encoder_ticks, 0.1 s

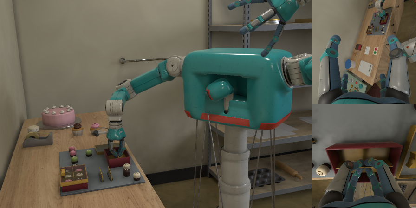R joints 11 66 -25 116 -118 88 30, 342 -409 41, 1 -1 -100, -99 -12 -1, 5, tips 0 -9 124, 10 0 123, 0 10 124, -10 0 123. L joints 84 63 -22 73 -62 96 -118, 497 255 579, 21 -79 -58, -97 -26 1, 126, tips 0 73 123, 73 0 123, 0 -73 123, -73 0 123. Torso joints 485. Base. Camera 1335 607 601, -76 -60 -23, -61 79 -3
2177,2802,1767,3371,711,3052,2392,5,0,-9,124,10,0,123,0,10,124,-10,0,123,3003,2759,1799,2876,1344,3144,708,126,0,73,123,73,0,123,0,-73,123,-73,0,123,485,0,0,2048

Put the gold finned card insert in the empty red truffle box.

2177,2802,1767,3371,711,3052,2392,15,0,-14,123,15,0,123,0,13,123,-15,0,123,3003,2759,1799,2876,1344,3144,708,126,0,73,123,73,0,123,0,-73,123,-73,0,123,485,0,0,2048
